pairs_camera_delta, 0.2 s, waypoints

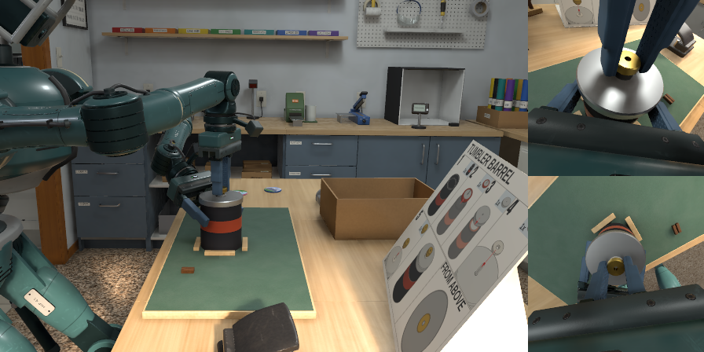R -90 24 1011, -2 97 23, -34 22 -92, 24. L -91 82 1025, 66 57 -49, -68 18 -71, 88. Base. Camera 408, 1 -97 -24

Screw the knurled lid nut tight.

R: position x=+0 y=+0 z=+0 rotation rx=-0.4 ry=+27.4 rz=+6.7 grip=-4 | L: position x=+0 y=+0 z=+0 rotation rx=-0.1 ry=-0.4 rz=+0.8 grip=-8 | base forward=+0 left=+0 turn_left=+0.0
